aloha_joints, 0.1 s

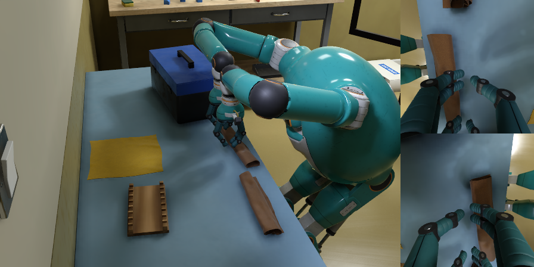R joints 126 58 -78 126 102 -85 -84, 381 -68 63, 1 1 -100, -100 1 -1, 9, tips 0 -14 145, 12 13 147, -12 13 147. L joints 136 55 -90 123 -74 77 94, 383 48 61, 1 0 -100, 100 0 1, 10, tips 0 14 146, 12 -13 147, -12 -13 147. Torso joints 337. Base. Camera 719 1181 788, -18 -84 -51, -98 21 0
[2.377, 0.960, -1.567, 2.151, -1.298, 1.338, 1.643, 0.08, 0.000, 0.014, 0.146, 0.012, -0.013, 0.147, -0.012, -0.013, 0.147, 2.201, 1.018, -1.364, 2.198, 1.788, -1.481, -1.469, 0.07, 0.000, -0.014, 0.145, 0.012, 0.013, 0.147, -0.012, 0.013, 0.147, 0.337, 0.000, 0.000, 0.000]

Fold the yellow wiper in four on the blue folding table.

[2.380, 0.961, -1.565, 2.156, -1.297, 1.338, 1.649, 0.08, 0.000, 0.015, 0.146, 0.012, -0.013, 0.147, -0.012, -0.014, 0.147, 2.204, 1.018, -1.362, 2.204, 1.790, -1.482, -1.463, 0.07, 0.000, -0.014, 0.145, 0.012, 0.012, 0.147, -0.012, 0.012, 0.147, 0.337, 0.043, 0.000, 0.002]
